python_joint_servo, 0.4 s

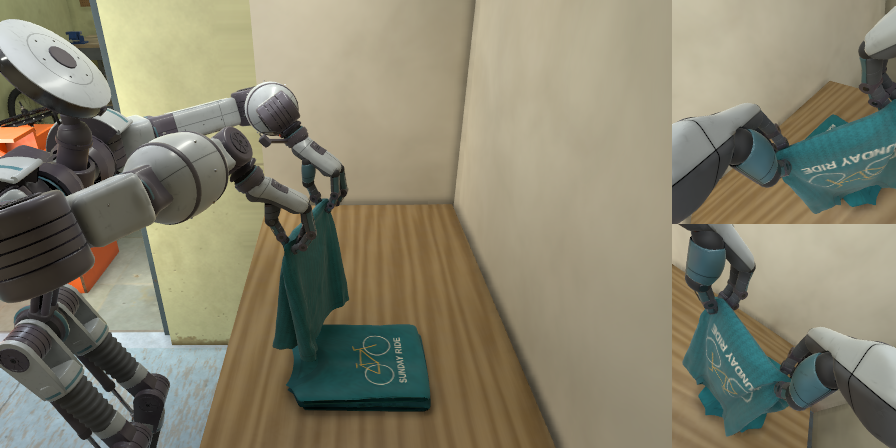R joints 143 53 -109 131 -107 75 -100, 595 -139 408, 0 -1 -100, 100 1 0, 1, tips 26 51 151, 30 75 155, 6 70 153. L joints 113 43 -77 119 67 -84 61, 664 51 410, -1 -1 -100, -97 25 0, 3, tips 21 -49 151, 31 -73 155, 6 -72 154. Torso joints 499. Base. Camera 709 -1120 994, -1 88 -48, 100 0 -1
right.servo_j([2.503, 0.924, -1.907, 2.287, -1.865, 1.307, -1.745])
right.gripper.move(0.001)
right.move_thumb(0.026, 0.051, 0.151)
right.move_index(0.030, 0.075, 0.155)
right.move_middle(0.006, 0.070, 0.153)
left.servo_j([1.980, 0.753, -1.347, 2.070, 1.174, -1.459, 1.062])
left.gripper.move(0.003)
left.move_thumb(0.021, -0.049, 0.151)
left.move_index(0.031, -0.073, 0.155)
left.move_middle(0.006, -0.072, 0.154)
torso.move(0.499)
base.move(0.000, 0.000, 0.000)

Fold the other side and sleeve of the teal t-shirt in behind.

right.servo_j([2.506, 1.034, -1.902, 2.318, -1.847, 1.244, -1.931])
right.gripper.move(0.000)
right.move_thumb(0.025, 0.073, 0.142)
right.move_index(0.029, 0.054, 0.147)
right.move_middle(0.007, 0.065, 0.150)
left.servo_j([2.014, 0.704, -1.370, 2.154, 1.144, -1.578, 1.289])
left.gripper.move(0.000)
left.move_thumb(0.025, -0.074, 0.141)
left.move_index(0.030, -0.054, 0.147)
left.move_middle(0.006, -0.063, 0.150)
torso.move(0.498)
